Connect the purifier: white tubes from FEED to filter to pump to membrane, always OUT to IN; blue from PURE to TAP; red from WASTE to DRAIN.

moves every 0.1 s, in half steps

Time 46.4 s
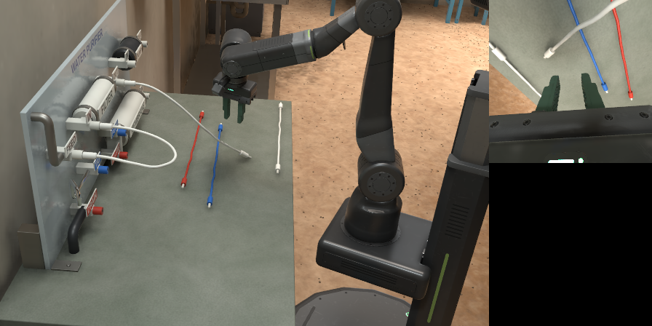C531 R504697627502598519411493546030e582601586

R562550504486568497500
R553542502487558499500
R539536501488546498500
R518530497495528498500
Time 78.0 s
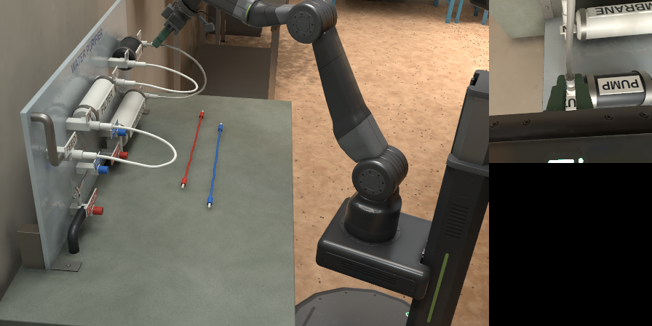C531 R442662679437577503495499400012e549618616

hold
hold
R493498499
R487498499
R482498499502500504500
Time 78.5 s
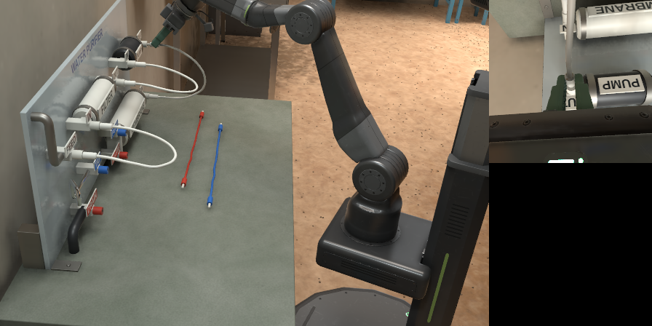C531 R441662679437577503495499400012e548619616

R482498499
R480500500502500506500
R476500499501500508500
R472500501
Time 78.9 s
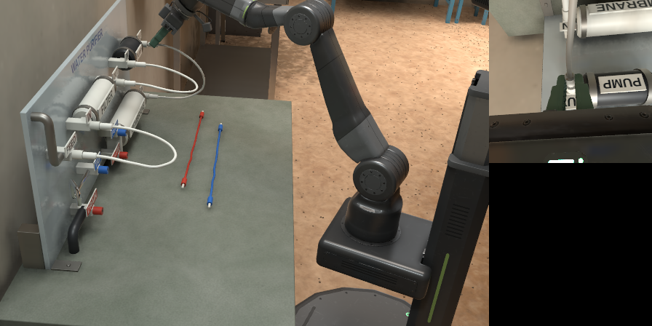C531 R439662679436577503495500400012e547620616

R472500501501502508500
R476500499
R476500499502500510500
hold
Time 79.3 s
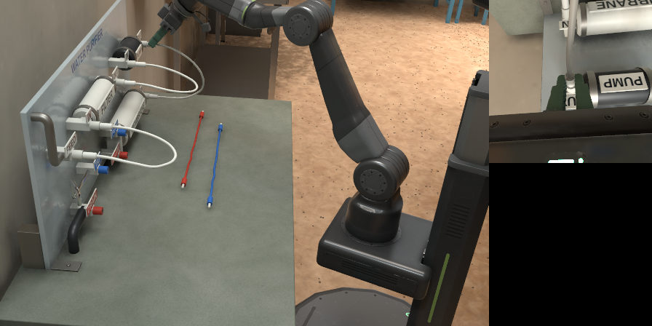C531 R439662679436577503495499400012e546620617

hold
R483500501502500506500
R491498499502500504500
R497498497501500502500
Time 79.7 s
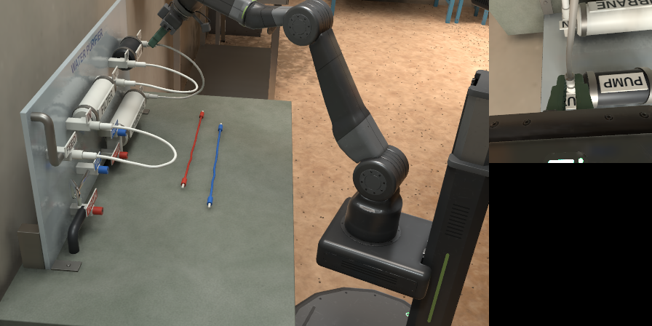C531 R439662679436577503495500400012e547620616

R501498497500500500500
R503498497
R505498496
hold
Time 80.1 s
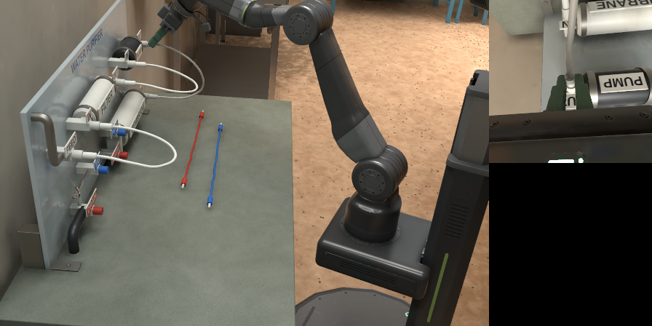C531 R439662679436577503495500400012e547619616

hold
R503498497499498498518
R501498497
R501498497500500500500
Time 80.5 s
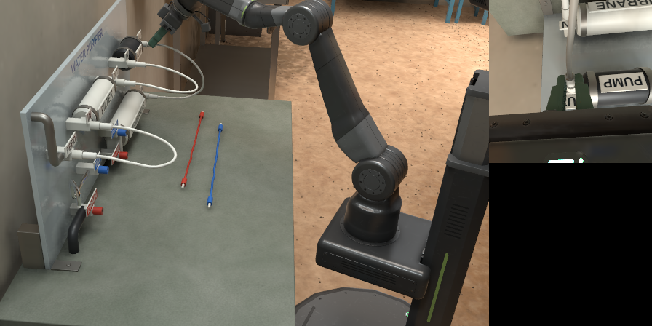C531 R439662679436577503495499400018e547620616

hold
hold
hold
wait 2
R513488499
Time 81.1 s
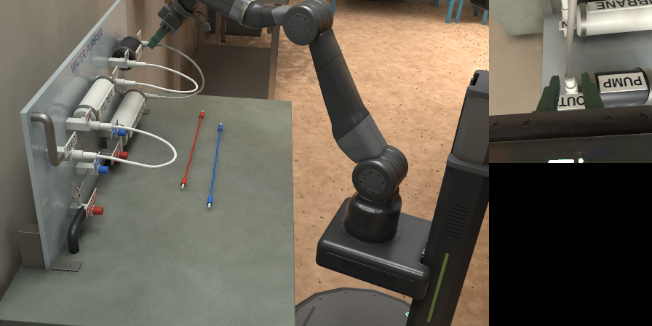C531 R439662679436577503495499400030e547619616

R524476496500498500500
R545464483501492502500
R563464465501484502500
R582476442500474504500
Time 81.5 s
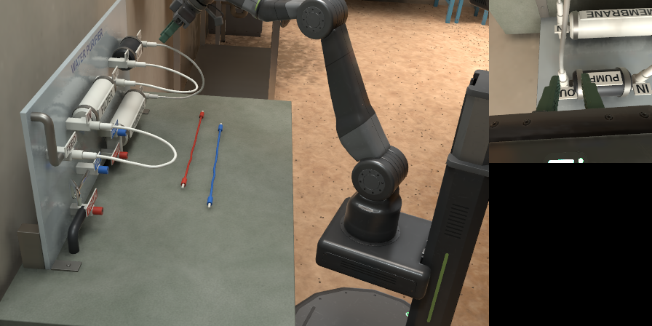C531 R450655674435576498504500400030e555614613

R589496422498464505500
R590516410497460503500
R587530407498460501500
R581540408500462500500
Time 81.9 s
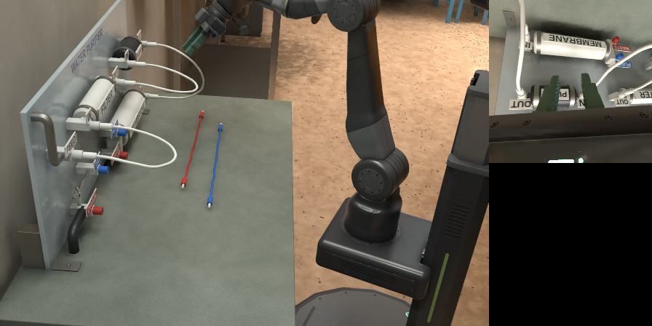C531 R469660655436574478532499405030e572606604

R575550406502462499500
R573558405501462497500
R568564404503462497500
R562568405503464497500
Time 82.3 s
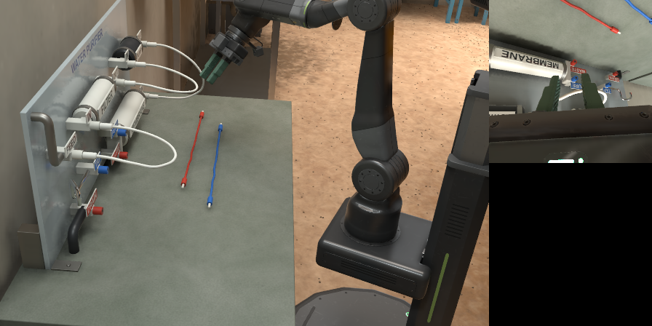C531 R484673634445575463556501417030e582602596

R556570405503464497500
R548572402505462496500
R541572401506460498500
R530568396504460498500
